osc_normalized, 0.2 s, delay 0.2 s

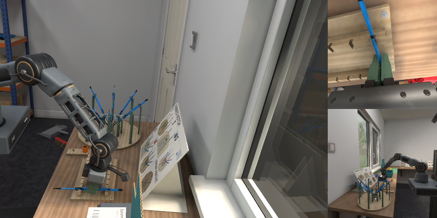R 500 -279 25, -21 2 -98, -9 -100 0, 2. Base. Camera 528 -1009 664, 24 89 -38, 97 -21 13

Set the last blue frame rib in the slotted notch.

[0.022, 0.140, 0.226, -0.006, -0.062, -0.093, 0.99, 0.000, 0.000, 0.000]
